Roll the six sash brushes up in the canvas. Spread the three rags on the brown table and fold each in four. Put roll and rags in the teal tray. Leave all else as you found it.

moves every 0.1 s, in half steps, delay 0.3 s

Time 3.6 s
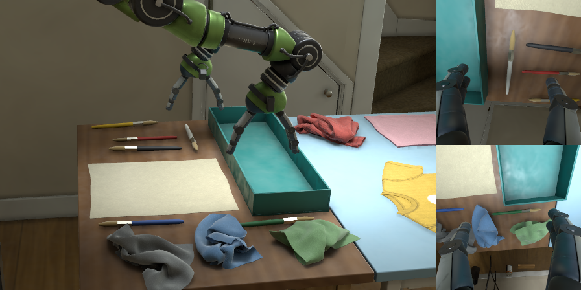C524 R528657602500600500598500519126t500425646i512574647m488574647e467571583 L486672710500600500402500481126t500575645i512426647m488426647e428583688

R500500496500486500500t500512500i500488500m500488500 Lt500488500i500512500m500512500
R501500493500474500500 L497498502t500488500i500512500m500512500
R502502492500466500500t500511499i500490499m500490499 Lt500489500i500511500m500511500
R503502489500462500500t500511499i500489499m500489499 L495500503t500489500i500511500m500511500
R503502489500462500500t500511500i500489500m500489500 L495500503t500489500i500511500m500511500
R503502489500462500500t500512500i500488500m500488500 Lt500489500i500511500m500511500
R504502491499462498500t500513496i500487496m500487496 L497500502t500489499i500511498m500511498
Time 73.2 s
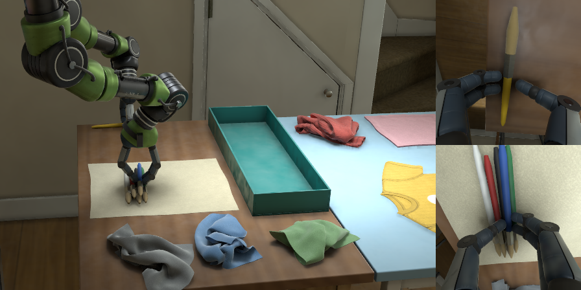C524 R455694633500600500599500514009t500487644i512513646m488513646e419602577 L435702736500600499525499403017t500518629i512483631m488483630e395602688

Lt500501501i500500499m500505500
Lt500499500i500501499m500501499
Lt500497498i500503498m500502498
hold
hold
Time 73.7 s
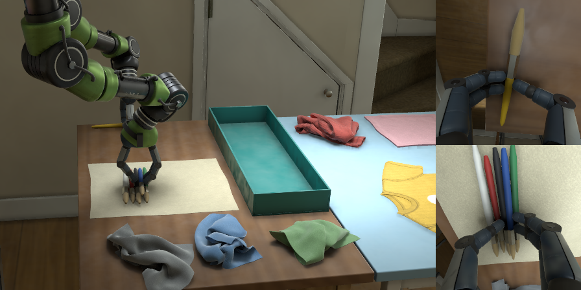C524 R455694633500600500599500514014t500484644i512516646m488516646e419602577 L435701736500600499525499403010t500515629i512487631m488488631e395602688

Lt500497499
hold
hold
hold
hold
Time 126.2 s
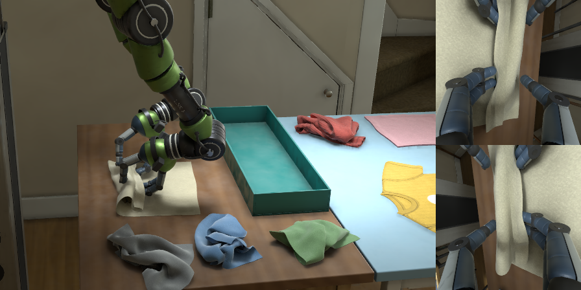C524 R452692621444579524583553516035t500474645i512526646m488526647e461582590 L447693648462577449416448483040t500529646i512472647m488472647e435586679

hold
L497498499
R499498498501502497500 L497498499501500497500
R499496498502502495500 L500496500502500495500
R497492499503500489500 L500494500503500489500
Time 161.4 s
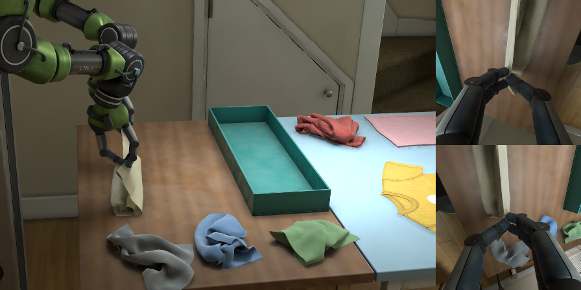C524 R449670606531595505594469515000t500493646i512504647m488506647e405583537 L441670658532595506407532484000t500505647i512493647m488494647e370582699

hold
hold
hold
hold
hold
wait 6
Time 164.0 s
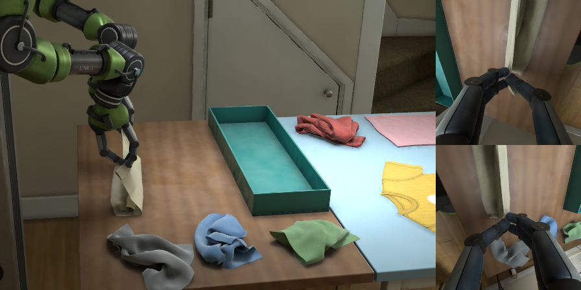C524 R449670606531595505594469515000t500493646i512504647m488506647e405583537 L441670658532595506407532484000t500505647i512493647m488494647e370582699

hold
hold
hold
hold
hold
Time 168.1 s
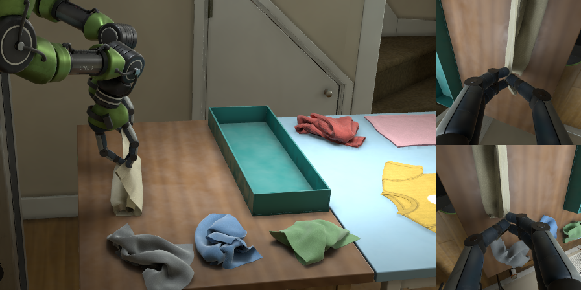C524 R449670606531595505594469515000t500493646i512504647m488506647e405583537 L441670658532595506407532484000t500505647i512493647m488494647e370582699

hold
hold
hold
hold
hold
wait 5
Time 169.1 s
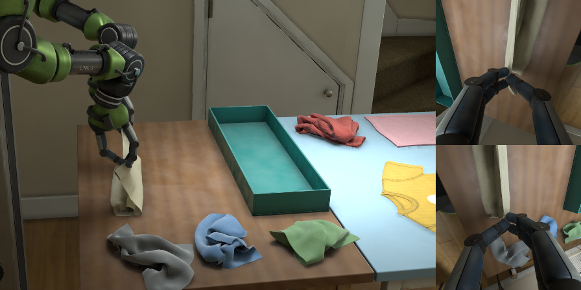C524 R449670606531595505594469515000t500493646i512504647m488506647e405583537 L441670658532595506407532484000t500505647i512493647m488494647e370582699

hold
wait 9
R493502499 L492502498
R486508499 L485506497500498500500
R476514495500498500500 L475514496
R469520494 L468520495
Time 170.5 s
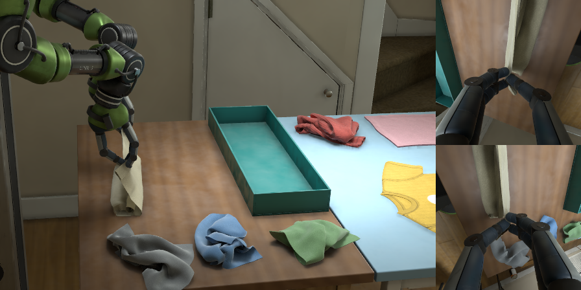C524 R449670606531595505594469515000t500493646i512504647m488506647e405583537 L440670658532595506407532484000t500505647i512493647m488494647e370582699

R467524494 L462524494498498501500
R467528494500498500500 L464528493
R468532493 L467530494
R471534493501498502500 L469532494
R474536494 L472534495
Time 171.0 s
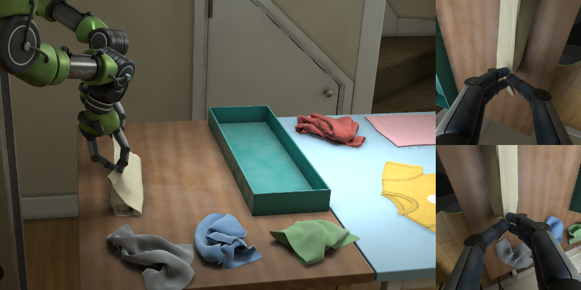C524 R443675605531595505594469517000t500493646i512504647m488506647e408582533 L433674657532595506407532483000t500505647i512493647m488494647e370581705

R477536497 L475538496
R480538497 L477540497
R482538496499500503500 L482540496499500503500
R485540497 L486542496
R487542498 L492542498499500503500
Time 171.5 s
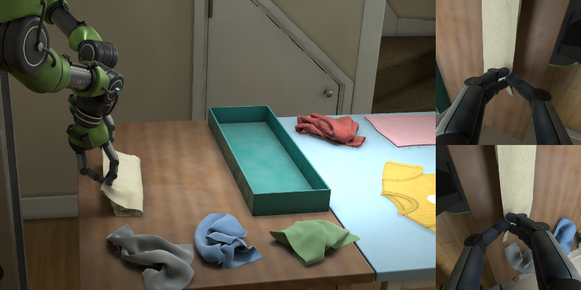C524 R437683604530595506594469517000t500493646i512504647m488506647e413583532 L427683656532595506407532483000t500505647i512493647m488494647e375581710

R495542498499500503500 L496544500499500503500
R500542500500502504500 L502542499499502503500
R503534501 L505536502499502503500
R504526503 L505526502
R503514501 L505514502499500503500
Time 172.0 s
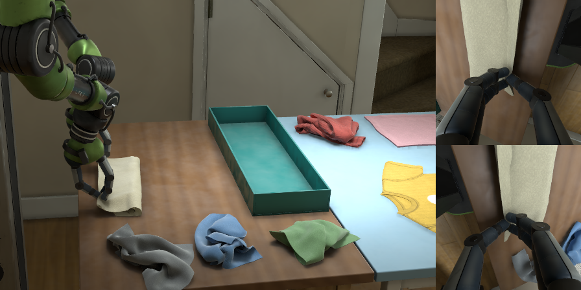C524 R435692603528596505594471517000t500493646i512504647m488506647e415585536 L426692655530595505406530483000t500505647i512493647m488494647e379583707

hold
R500502500
hold
hold
hold
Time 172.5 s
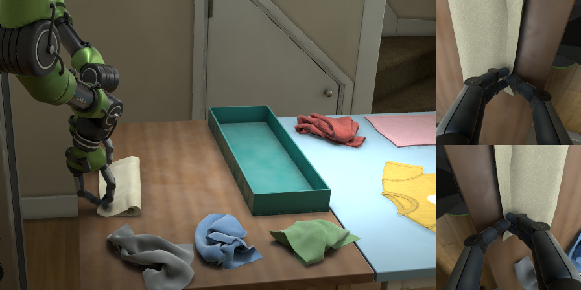C524 R436696604528596505595472516000t500493646i512504647m488506647e415585538 L427696656528596505406529483000t500505647i512493647m488494647e379584703

R497500499499500507500 L497502499500500504500
R495500498498500513500t500509495i500495497m500495497 L495502498499500510500t500491494i500507496m500505496
R492502498497500515500t500495498i500507499m500506499 L492502498497500515500t500505498i500495499m500494499
R492502498495500516500t500486499i500515499m500513499 L492502498496500518500t500515499i500488499m500487499
R492502498495500516500t500484500i500516500m500515500 L492502498498500517500t500517500i500486500m500485500
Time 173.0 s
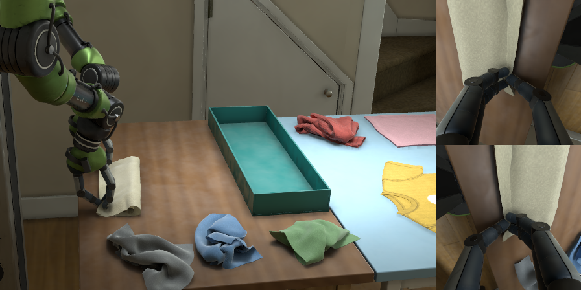C524 R435696603524597505596475516000t500493646i512504647m488506647e414586539 L426696656526596505405526483000t500505646i512493647m488494647e379585702

R492500498496500518500t500489501m500510501 L492502498498500517500
R492502498498500517500t500496500i500505500 L492500498497500515500t500505500i500496500m500495500
R493502499497500515500 L492502498497500515500i500499500
R487502498498500513500 L487502498498500513500
R482500496499500510500 L482502496499500510500
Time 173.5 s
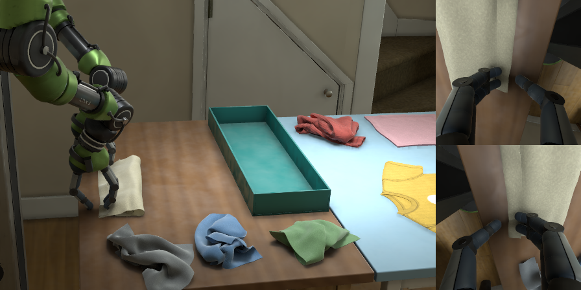C524 R433696603511599502598489517025t500478646i512520646m488520647e412587544 L424697655513599503402513483025t500522645i512480647m488479646e379586697

R476500495498500508500 L479500496498500508500
R476500495499500507500 L477500497498500508500
R477500497499500507500 L477500497499500507500
R477500497499500507500 L476502495499500507500
R477502497498500505500 L476502495499500507500
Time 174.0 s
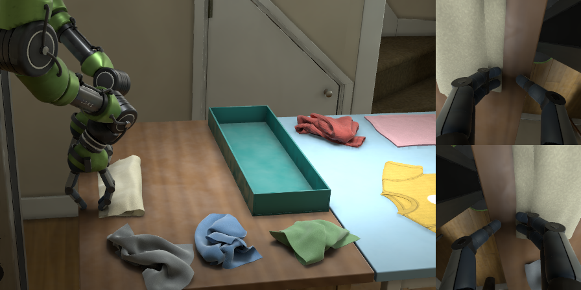C524 R429697602503600501598496517025t500479645i512520646m488520647e412587545 L420697654505600501402505482025t500522645i512480646m488479646e380586696

R476500495498500505500 L476500495498500505500
R476490495499500503500 L476490495498500501500
R478480494501500497500 L477478497500500496500
R485470497502500492500 L485468497502500492500
R495466498503500489500 L497464499501500490500
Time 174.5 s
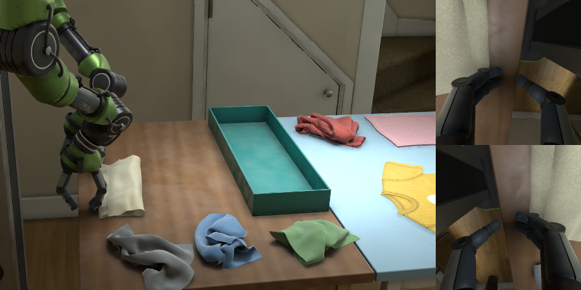C524 R424696601499600500599501517025t500479645i512520646m488520647e413587543 L415697653501600500402501482025t500522645i512480646m488479646e380586698

R505464502503502489500 L510464501501502490500
R515466503501502490500 L518466504501502490500
R523470503501502490500 L525470504501502490500
R526474506501502493500 L528476505502502492500
R518484504 L521486504
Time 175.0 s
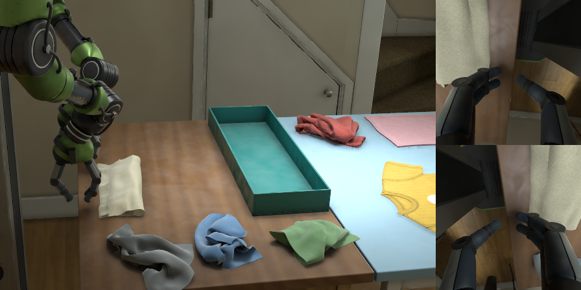C524 R423689601506600502598493516025t500479645i512520646m488520647e414584536 L415689653508600501402508483025t500522645i512480646m488479646e377583705

hold
L503498501
hold
hold
hold
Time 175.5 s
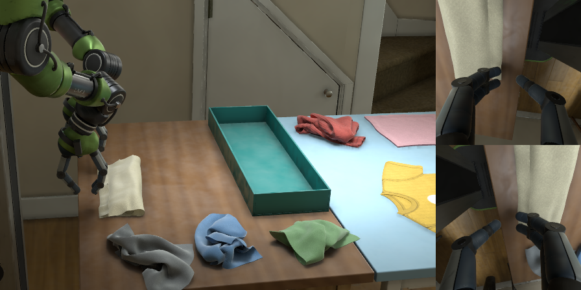C524 R427686602510600502598490515025t500479645i512520646m488520647e412584535 L419686654511599502402512484025t500522645i512480646m488479646e376583704

hold
R504498503502500499500t500491500i500508500m500509499 L504498500497500499500t500509500i500491500m500491500
R510498506503500501500t500483500i500517500m500517499 L511498499t500518500i500482500m500483500
R516496507505500502500t500477500i500524500m500524500 L517496497496502500500t500524500i500476500m500476500
R519496510506500503500t500476500i500524500m500524500 L523496496494502501500t500523500i500476500m500476500
R520496512506500503500t500484500i500517500m500517500 L525496495491502500500m500484500
R521496513506502503500 L528496496491502500500
R524496514508502502500 L528494496493502499500
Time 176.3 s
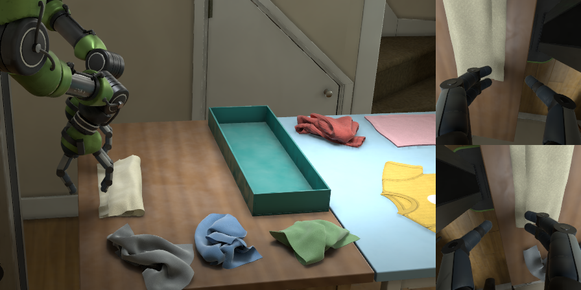C524 R429685603509600505598491515071t500455646i512543647m488543647e410584537 L421686654511599499402511485072t500545646i512456647m488456647e375583702

R524494514508500502500 L528494496494502501500
R524494514508500502500 L526494497494502501500
R523496512506500503500 L526496497492502502500
R523496512506502503500 L528496496491502500500
R523498512506502503500 L528496496491502500500
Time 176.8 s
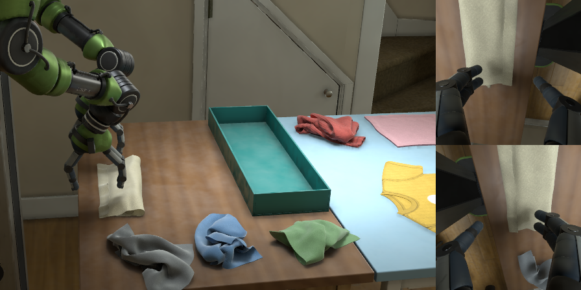C524 R434684606506599511599492514087t500447646i512552647m488552647e406585541 L427684653510599493401509486087t500553645i512448647m488449646e374584696

R521498513506500503500 L528498496494502501500
R523498512506500503500 L526498497494502501500
R523498512506500503500 L528498496494502501500
R523500512506502503500 L526500497492502502500
R521502513506502503500 L528500496492502502500
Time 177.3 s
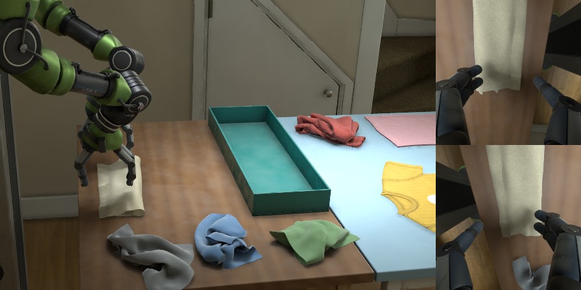C524 R439684609504599516599494513087t500447646i512552647m488552647e405586546 L433684652509599487401507487087t500553645i512448647m488449646e376586690

R523502512506502503500 L528502496494500501500
R523504512506500503500 L526504497494500501500
R522508511506500503500 L526508497494502501500
R520512512 L524510498494502501500
R517516509504502503500 L521514497495502503500
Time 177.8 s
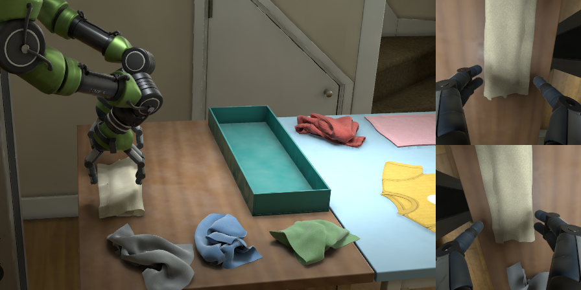C524 R444684612501598521599497512087t500447646i512552647m488552647e406587552 L439684651508598481401505487087t500553645i512448647m488449646e380588686

R514518508504502503500 L517518497
R510520506 L512522498497500502500
R505520504 L508520498
R502516503 L503516501
hold
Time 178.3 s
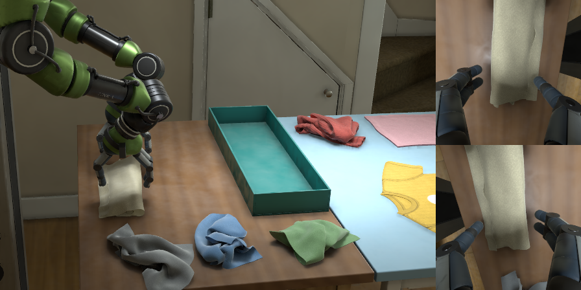C524 R448688614499597524599498511087t500447646i512552647m488552647e409589556 L444688650506597477401503488087t500553645i512448647m488449646e386589683

hold
R499500498
L499500498
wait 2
R500504500 L501504502
R503508501501500502500 L503508501
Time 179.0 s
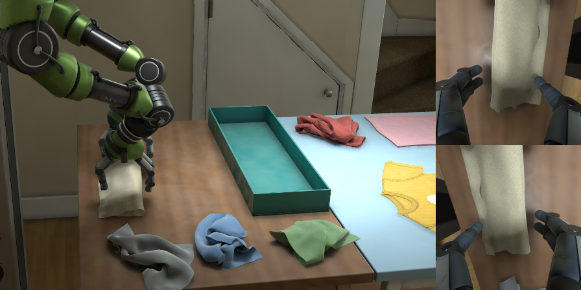C524 R449690615499597524599498511087t500447646i512552647m488552647e410589557 L445690650506597477401503488087t500553645i512448647m488449646e388590682

R505516502 L505516502
R508520502501498502500 L505522502499500503500
R505524502 L505524502
R503524501 L503524501
R502522499 L500522500
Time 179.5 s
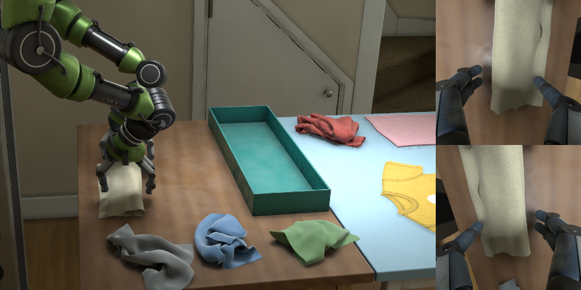C524 R449692615498597525599499511087t500447646i512552647m488552647e412590559 L445692650505597476401502488087t500553645i512448647m488449646e390590682

R500516500 L498516501
L500508500
R498504501
hold
hold
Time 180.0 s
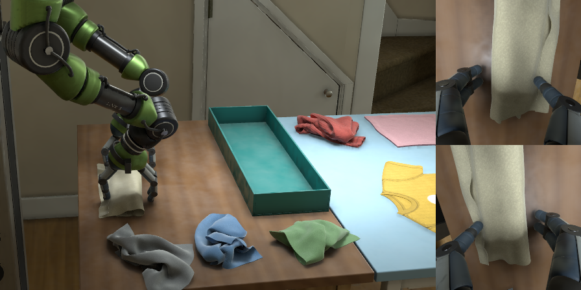C524 R450697615497597525599500512088t500447646i512552647m488552647e415590561 L446697650504597476401502488087t500553645i512448647m488449646e393591681

hold
hold
Rt500504500i500496500m500496500 Lt500496500i500504500m500505500
Rt500505500i500495500m500495500 L497502499501498497500t500495500
R499502498499500498500i500495500m500495500 Lt500495500i500505500m500506500
